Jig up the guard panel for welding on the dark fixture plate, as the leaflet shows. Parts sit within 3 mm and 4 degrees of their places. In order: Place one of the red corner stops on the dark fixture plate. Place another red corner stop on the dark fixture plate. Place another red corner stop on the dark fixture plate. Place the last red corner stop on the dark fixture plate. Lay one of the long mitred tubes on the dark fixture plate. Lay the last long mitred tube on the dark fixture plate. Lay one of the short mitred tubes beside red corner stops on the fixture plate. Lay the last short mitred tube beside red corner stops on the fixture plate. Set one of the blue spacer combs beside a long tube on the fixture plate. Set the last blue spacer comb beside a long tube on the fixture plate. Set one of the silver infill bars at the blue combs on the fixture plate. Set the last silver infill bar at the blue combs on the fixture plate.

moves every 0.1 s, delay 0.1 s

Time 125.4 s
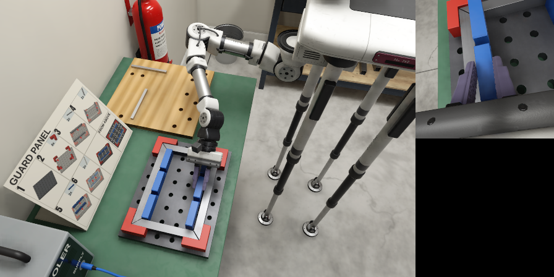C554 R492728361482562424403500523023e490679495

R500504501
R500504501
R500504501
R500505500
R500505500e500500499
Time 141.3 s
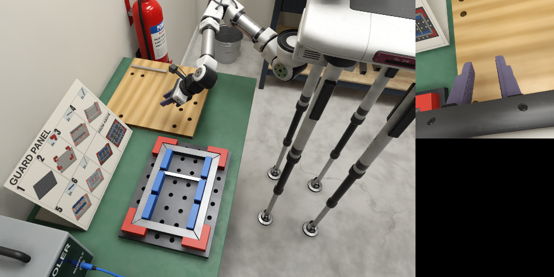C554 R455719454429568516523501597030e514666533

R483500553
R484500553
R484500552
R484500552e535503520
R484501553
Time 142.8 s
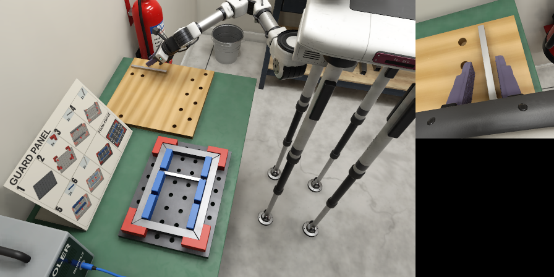C554 R432730521428568516523501597030e550680560

hold
R498505500501500500500
R496512500
R494517501
R494517502
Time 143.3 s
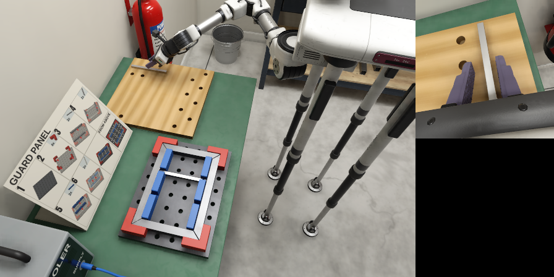C554 R431733521428567517523500597030e549681560

R495516501
R495514500
R497509500
hold
hold
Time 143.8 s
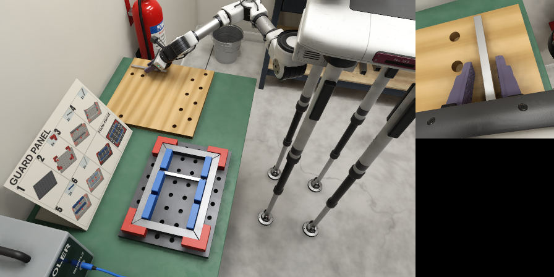C554 R429740522428567517523500597030e547687559

R500499500500500500469
hold
hold
hold
hold
hold
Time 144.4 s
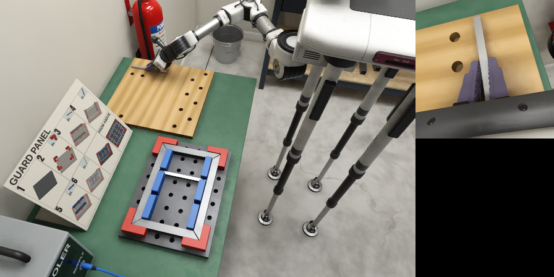C554 R429740522428567517523500597011e547687559

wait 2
R500492500
R500481500
R501467498e502476498
R502458494
R505459480
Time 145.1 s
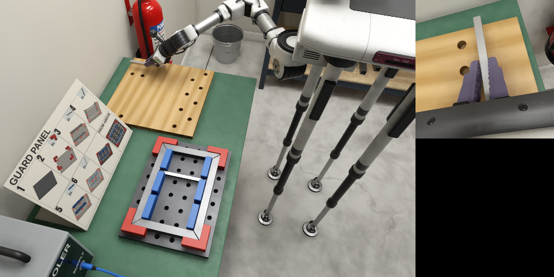C554 R429730521428567517523500597011e547682559

R509468465
R511481454
R512492449e478489488
R512498447e474492486
R512500447e471493483
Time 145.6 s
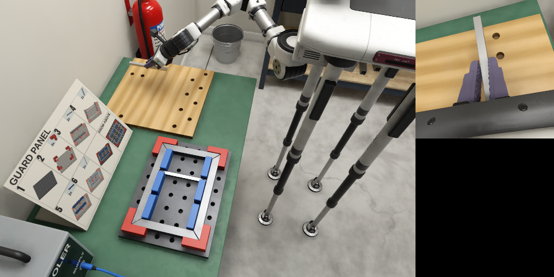C554 R434719500428568517523500597011e541672555

R513500447e469493480
R513499447e468494478
R513499447e467495476
R513500447e466494472
R513500447
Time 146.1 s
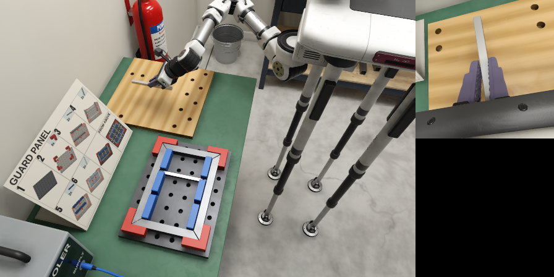C554 R441719471428568517523500597011e525669544

R513500447
R513499448
R513499448
R513499447
R513500447
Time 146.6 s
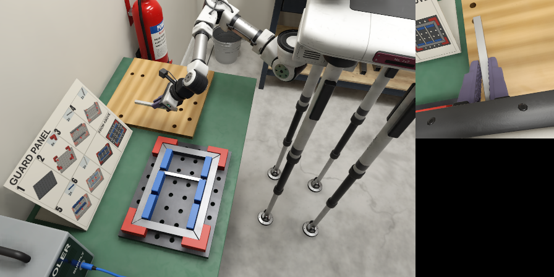C554 R448719443428568517523500597011e506667524

R513500447
R513500447499499500500
R514500447
R514500448
R513499447
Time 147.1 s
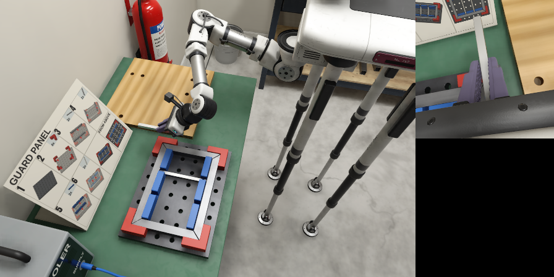C554 R456719415429568516523501597011e494667498

R513499447
R513500447
R514500448
R514500448
R513500447
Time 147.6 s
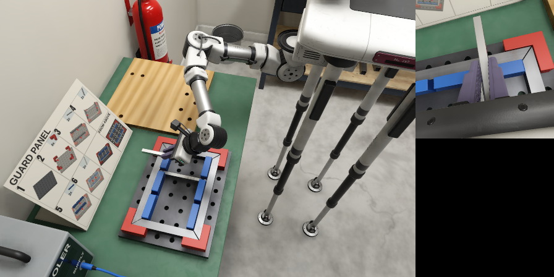C554 R463719386429568516523501597011e490669469

R513500447
R513501448500499500500e516495449
R512509455e518493454
R510516463
R506520478
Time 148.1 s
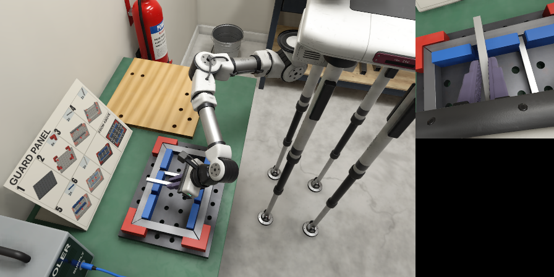C554 R469721360429568516523501597011e497670441

R502519492
R500511500
hold
hold
hold
R500500500
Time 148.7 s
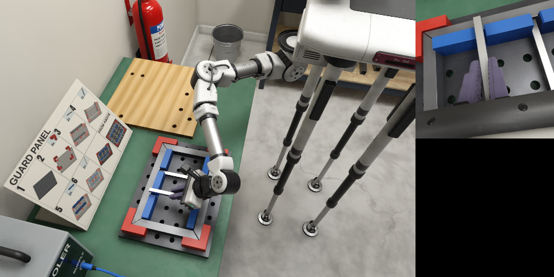C554 R470728356429568515522501597011e498674435

R501501500501500500500
R501503500
R501504500
R500505501
R500506501
R500506500
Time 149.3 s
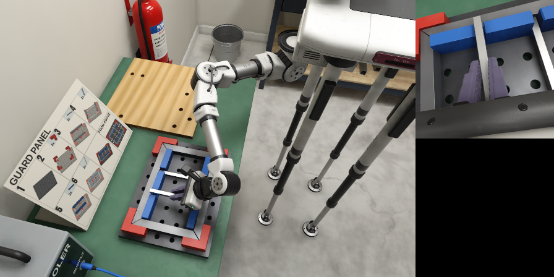C554 R470730356429568516522501597011e498675435

R500505500
R500505500
R500505500
R500505500
R500505500
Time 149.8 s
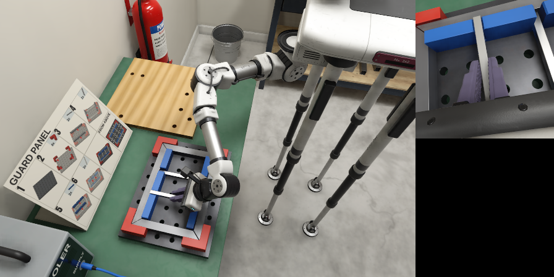C554 R470733356429568516522501597011e498676435

R500505500
R500505500
R500505500
R500506500
R500506500
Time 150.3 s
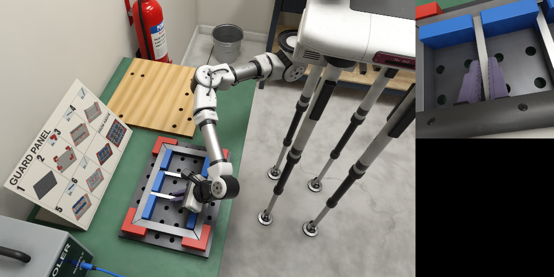C554 R470736356429568516522501597011e498678434

R500506500
R500504500
hold
hold
R500501500500500500514
R500501500500500500512
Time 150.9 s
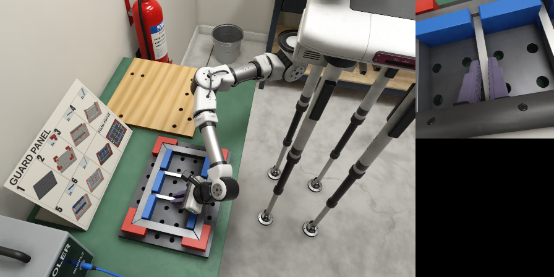C554 R470738356429568516522501597011e498679434

hold
hold
hold
hold
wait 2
R501491500
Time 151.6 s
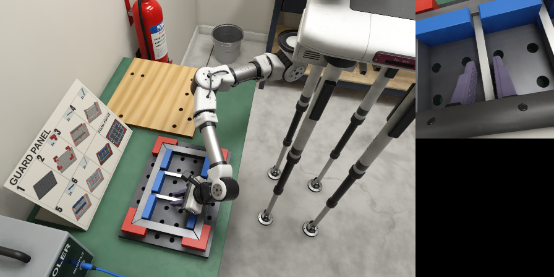C554 R470738356429568516522501597023e498679434

R503481499500500500540
R506468501500500500540
R508459503500500500540
R511454510500500500540
R515454517500500500540
